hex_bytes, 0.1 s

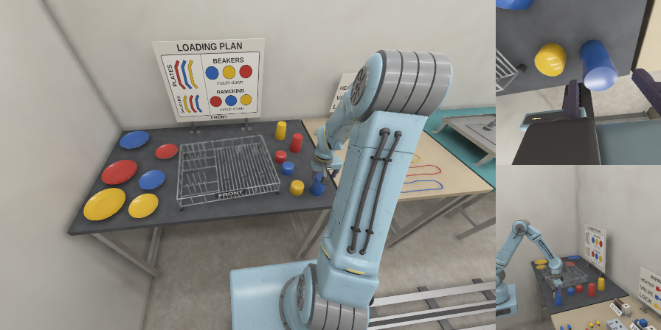R 265 579 473, 0 100 -1, 99 0 12, 72. Base. Camera 679, 0 73 68, 100 0 0

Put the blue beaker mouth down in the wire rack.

805807870800800800000800800800
